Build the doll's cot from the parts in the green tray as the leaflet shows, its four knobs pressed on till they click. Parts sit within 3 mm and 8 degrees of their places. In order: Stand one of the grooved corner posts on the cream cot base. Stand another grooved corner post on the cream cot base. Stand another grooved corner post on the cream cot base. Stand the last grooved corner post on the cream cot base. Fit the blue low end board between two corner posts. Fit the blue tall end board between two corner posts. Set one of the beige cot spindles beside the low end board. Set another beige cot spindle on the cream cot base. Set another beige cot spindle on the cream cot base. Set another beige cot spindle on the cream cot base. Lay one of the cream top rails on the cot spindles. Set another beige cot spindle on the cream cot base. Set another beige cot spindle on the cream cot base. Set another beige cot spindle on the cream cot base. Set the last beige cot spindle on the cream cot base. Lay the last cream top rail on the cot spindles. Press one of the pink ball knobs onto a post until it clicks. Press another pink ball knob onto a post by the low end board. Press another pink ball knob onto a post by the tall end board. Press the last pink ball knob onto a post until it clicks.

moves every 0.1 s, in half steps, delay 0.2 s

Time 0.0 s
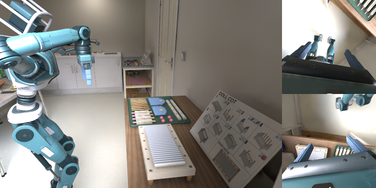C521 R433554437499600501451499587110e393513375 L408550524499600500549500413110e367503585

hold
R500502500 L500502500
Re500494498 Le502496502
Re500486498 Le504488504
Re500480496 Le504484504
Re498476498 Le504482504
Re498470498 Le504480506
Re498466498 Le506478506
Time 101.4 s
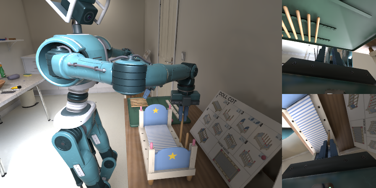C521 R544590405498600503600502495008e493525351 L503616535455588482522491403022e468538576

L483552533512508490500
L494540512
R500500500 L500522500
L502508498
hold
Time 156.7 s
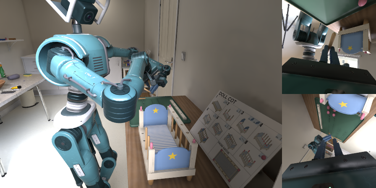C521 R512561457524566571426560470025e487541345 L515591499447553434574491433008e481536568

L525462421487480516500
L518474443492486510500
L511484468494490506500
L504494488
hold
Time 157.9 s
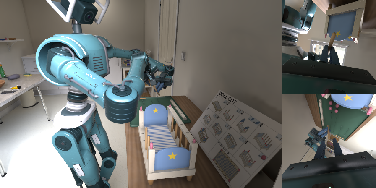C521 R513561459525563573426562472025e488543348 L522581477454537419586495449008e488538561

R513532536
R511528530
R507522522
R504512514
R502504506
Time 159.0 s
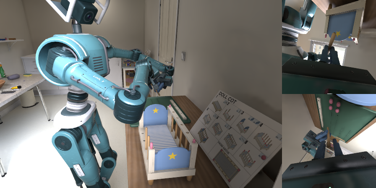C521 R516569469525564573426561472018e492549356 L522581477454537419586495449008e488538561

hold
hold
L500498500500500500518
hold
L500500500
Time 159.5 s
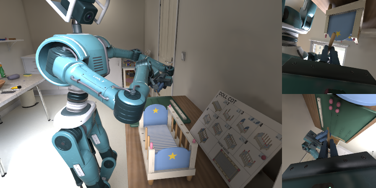C521 R516569469525564573426561472008e492549356 L522581477454537419586495449010e488538561

hold
R500498496 L502500502
R497490482496498502500 L509492516
R491480462490498506500e497466474 L517486535
R484468437482498509500e493446462 L514486559504504494500
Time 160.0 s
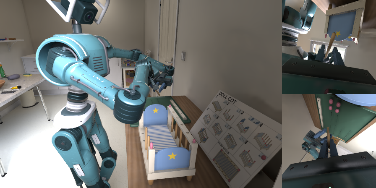C521 R516569468525564573426561471008e492549356 L522580478454537419586495449026e488538561

R481460417478496513500 L503494578508510488496
R477456405473494517500 L485506592515514483500
R476460399471494519500 L469520597517518479500e461472539
R474478399469494519500 L460526599519520475500
R475502401467494519500 L460526599519520473500
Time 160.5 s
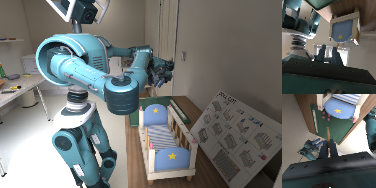C521 R511559446513580558421544457008e487534344 L521580499452550428580490441022e482533568

R477534409465494519500 L460526599519522475500
R481566419465494521500 L462526601519522475500
R484588431469494519500 L464526601521520475500
R486598443471494517500 L464528599521520473500
R486598453473496515500 L465532595519520475500
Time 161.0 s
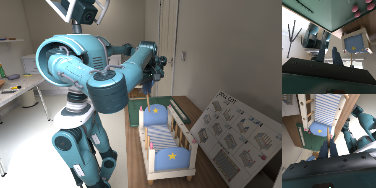C521 R505567425497593535419519444008e482531338 L512586523455570445566484426022e470529576

R489590462480496511500 L467534595519520475500
R495570478488498506500 L469538593519520475500
R498546492 L469542591521522473500
R500522498 L469548587521522475500
L471552585519520475500
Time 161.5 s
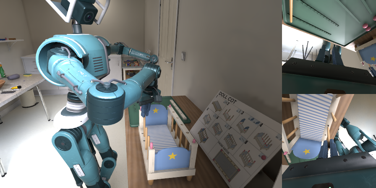C521 R503590416487597519420500440008e480539337 L502596551468589469545485412022e450527584

R500500500 L475560581519520475500
L477568577521520473500
L477572573521520473500
L477572571519520475500
L482574563517518477500
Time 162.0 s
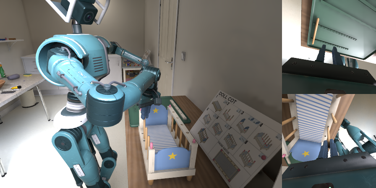C521 R503591415487597519420501440008e479539337 L496611570484598488526493404022e439526586

L486572552515514481500
L491560530508508488500
L498542510
L500522502
hold
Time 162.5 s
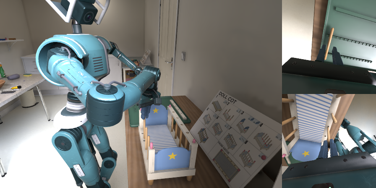C521 R503591415487597519420501440008e479539337 L492630583499600501513501401022e436526586

hold
hold
hold
R500508500500500502500e502496502 L500510498
R500516502 L500522498
R500518502500500502500 L500526500
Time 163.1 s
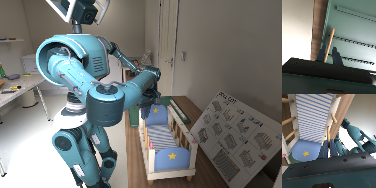C521 R503592415486597519420500440008e480539337 L492631583499600501513501401022e437526586

R500518500 L500524500
R500522500 L500522500
R498526500 L500518500
R498528500 L500510500
R500526500
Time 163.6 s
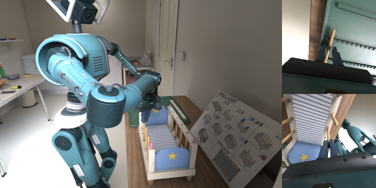C521 R503597416485597519420499440008e480541338 L492637583499600501513501401022e440528586

R500516500
hold
hold
L500500500500500500478
hold
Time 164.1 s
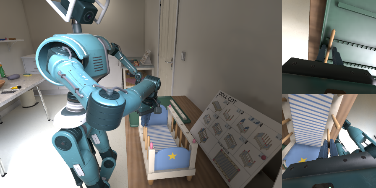C521 R502601416486597519420500440008e479543338 L492638583499600501513501401022e441529585

hold
hold
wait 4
R500502498500500500517
hold
R500502500
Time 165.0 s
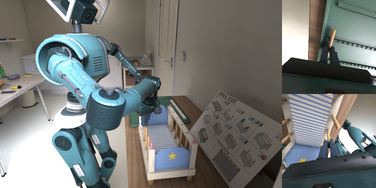C521 R502601416486597519420500440008e479543338 L492638583499600501513501401008e441529585

hold
hold
hold
R500488500 L500488500
R500468500 L500470500
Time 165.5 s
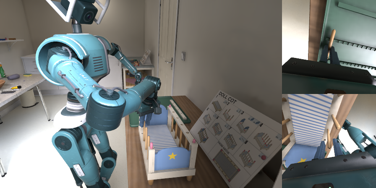C521 R502601416485597519420499440025e479543338 L492638583499600501513501401008e441529585

R502446504502498498500 L504448488498496502500
R504430514504496496500 L511434464496490508500
R513428538508494490500 L522434439490486514500
R522440571517488483500 L531444417485480519500
R529450593523484477500 L535454403483478521500
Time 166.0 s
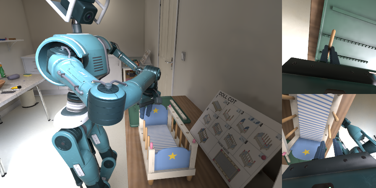C521 R503589418488597521421503439025e480539338 L494626578496600499518499402008e437526586

R531454599525482475500e539492541 L538454399483476523500
R529452599525484473500 L536454399483476523500e566506490
R529452599525484473500 L538452399483476521500
R529452599525484475500 L540452399483476521500
R529452599525482475500 L538454399483476523500
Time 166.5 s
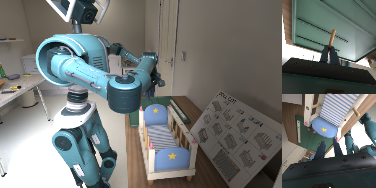C521 R511575442505592539434532432025e490536348 L503613553479596482539491409008e449528584

R527452597525484473500 L538452399483476523500
R525452591525484475500 L538450397483476521500e565500472
R521460575521486479500 L538450397483476521500e561500470
R516472553515492485500 L540450399483476521500e561502466
R509484530508496492500 L540452399483476521500e559500464
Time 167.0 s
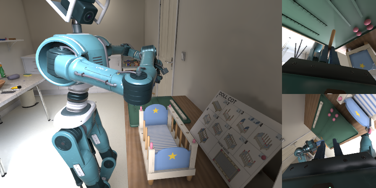C521 R518562467517578560455560434025e498537362 L513600525466586462561489421008e466529578

R504494512504498496500 L542450397483476521500
L540452401483476521500
L537454407485476519500
L531462423487480516500
L522472445490486512500
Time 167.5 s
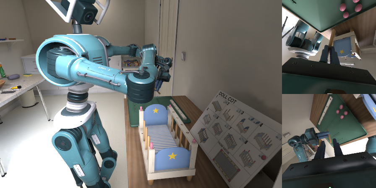C521 R520559473519574564460566436025e500537366 L524587499461572442578493438008e482530568

L513484468494492508500
L506494488
hold
hold
hold
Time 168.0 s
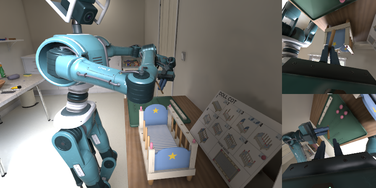C521 R520559473519574564460566436025e500537366 L528582488461565435584496446008e488531563

hold
R506514512
R511526524500500502500
R513536530
R513536530 L500500500
R511532526500500500500
R507524520
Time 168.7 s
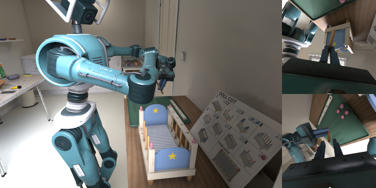C521 R522564477519574564460565436025e501540370 L528582489461565435584496446008e488531563

R504514512
hold
hold
R498498498500500500475
hold
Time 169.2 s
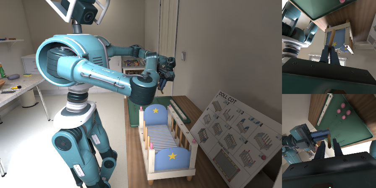C521 R523570481519574564460565436025e501542374 L528582488461565435584496446008e488531563

R500500500
hold
hold
hold
L500500498500500500518
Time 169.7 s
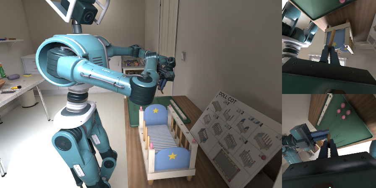C521 R523569481518574564460565436008e501542374 L528582489461565435584496446008e488531563

hold
L500500500
hold
R500496498 L500498504
R494484488496502504500 L507488514
R489468474490506510500 L515476529
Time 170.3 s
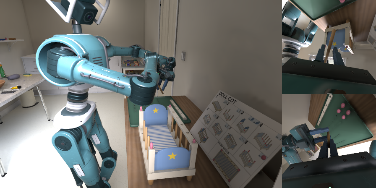C521 R523570481519574564460565436008e501542374 L528582488461565435584496446026e488531563

R482448457483510517500e508442492 L522478549506494498500
R476434443477512521500e506432486 L526490569512488498500
R471440429475514525500 L523514581520480499500
R465458421473514525500 L519536585524476499500
R461482413473514527500 L517546587528474499500
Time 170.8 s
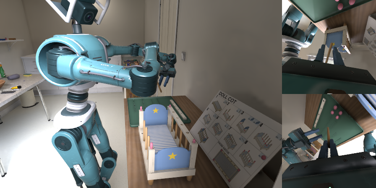C521 R520559473514583555449553432008e503532371 L533578498464568436586497449026e486528565

R459500404473516527500 L517548589528472499500
R458516398473516527500 L517548589528472497500e475490519
R456528396475514525500 L515546589528474497500
R457546402475514525500 L517544587528474499500
R461566415477512521500 L517546589528472499500
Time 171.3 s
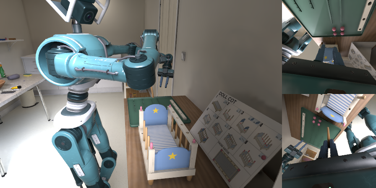C521 R509555449498594533431523431008e499525361 L537590522479583448596506472026e479527571

R474588443485508515500 L515546591528472499500
R487604470492504508500 L515546591528472497500
R494606488496502504500 L515546589528474497500
R498598496 L515546589528474499500
R500574500 L515544591528474499500
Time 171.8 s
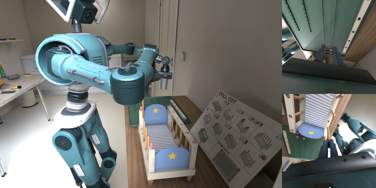C521 R501577431485597518423500436008e491536349 L542603548492595469600508501026e475528573

R500548500 L513542589528474497500
R500522500 L511540584526474497500e514502493
L511536578524476499500e514506489
L512526560520482499500e514510489
L507518538514488498500
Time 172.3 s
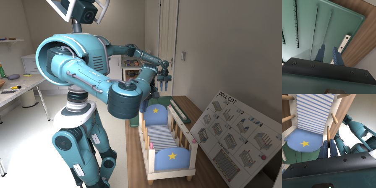C521 R500591431485597518423500436008e490541349 L544613569498599490597505524026e477529572

L501508518
hold
hold
hold
L502500500
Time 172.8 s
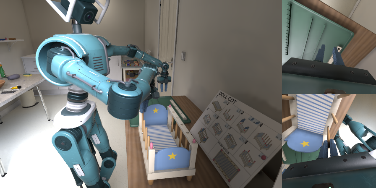C521 R500591431485597518423500436008e490541349 L546617578499600500594501534026e479531570

hold
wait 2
R500508500
R500516500
R500518500
R500518500
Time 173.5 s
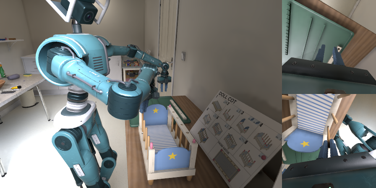C521 R500592431485597518423500436008e489542349 L546617578499600500594501534026e479531570

R500522500
R500524500
R500526500
R500524500
R500516500
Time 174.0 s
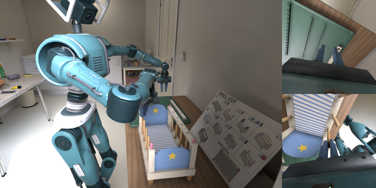C521 R500598431485597518423500436008e489545349 L546617578499600500594501534026e479531570

hold
hold
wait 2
R500502500500500500518
hold
R500502500
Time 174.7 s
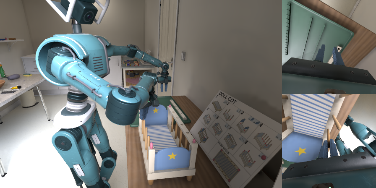C521 R500600431485597518423500436008e488546349 L546617578499600500594501534026e479531570

hold
hold
hold
R500490500
R500472500
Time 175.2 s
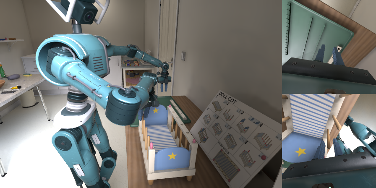C521 R500601431485597518423500436026e488546349 L546617578499600500594501534026e479531570

R500448500
R500426500e512460500
R500412500e512452498
R500410500
R500424500
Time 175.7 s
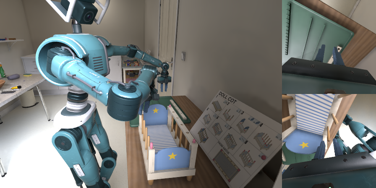C521 R501588431485597518423500436026e490538349 L546617578499600500594501534026e479531570

R500448500
R500470500
R500488500
hold
hold
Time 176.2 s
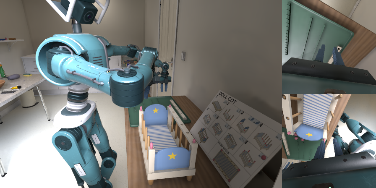C521 R500573431485597518423500436026e492532350 L546617578499600500594501534026e479531570

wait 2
B500498495
B501492481
B501484463
B502478449
B502476444
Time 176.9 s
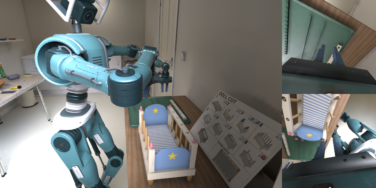C521 R500573428485597518422499438026e490532347 L549618575499600500595501532026e482531568

B502478449
B501483462
B501492481
hold
hold
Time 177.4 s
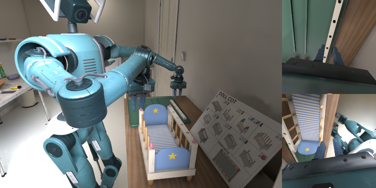C521 R495573402489597521412500453026e470532325 L569617537499600501599501514026e501531543

hold
hold
hold
hold
hold
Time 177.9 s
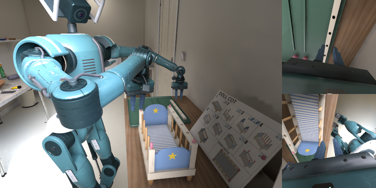C521 R494573402489597521412500453026e469532324 L569617536499600500599501514026e502531542

hold
L498516500
L498534500
L496554500
L496560502
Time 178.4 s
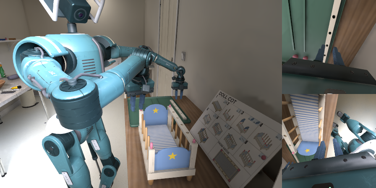C521 R494573401489597521412500453026e469532324 L569620536499600500599501513026e503533541

L496552500
L498536500
L500518500
hold
L500500500
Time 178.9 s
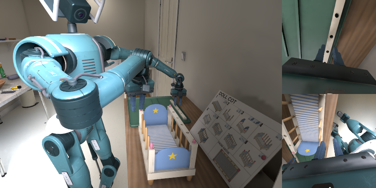C521 R494573401489597521412500453026e469532324 L568632536499600500599501513026e504538538

hold
hold
L500504500
L502510498
L502514498
L502514500
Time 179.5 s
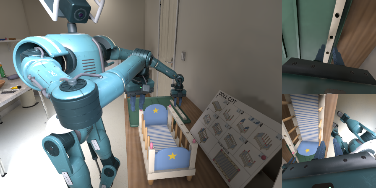C521 R494573401489597521412500453026e469532324 L568633536499600500599501513026e505540537

L500514500
L500514500
L500516500
L500516500
L500516500500500502503
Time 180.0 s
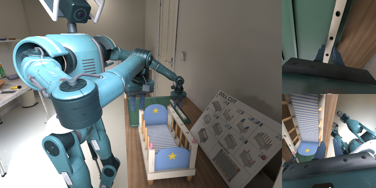C521 R494573401489597521412500453026e469532324 L568636536499600500599501514026e505542535

hold
hold
hold
hold
L500498500500500498471
hold
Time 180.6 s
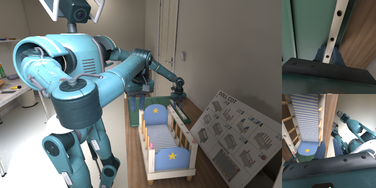C521 R494573401489597521412500453026e469532324 L568638536498600500599502514029e506544534

hold
hold
R502492494502500496500 L500490502
R509478482502500492500 L500472502498498500500
R517458467505500484500 L494446494
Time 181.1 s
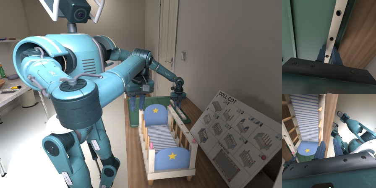C521 R494573401489597521412500453026e469532324 L568638536499600500599501514021e505543535

R524438453509500478500 L489426482500500500500
R528424441511502472500 L479416461
R530418435511502470500 L472416443
R532416435511500468500 L466420433
R534416435511500468500 L467422429e483456521
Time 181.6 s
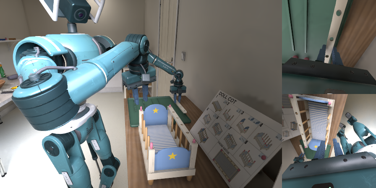C521 R501556388510595528414523455026e456526314 L565619529500600500599500514021e500530545

R534416435511502468500 L465422429
R532416433513502470500 L463424427
R532414433513500470500 L463430423
R532414435511500468500 L461436417500500502500
R532412435511502468500 L459444412
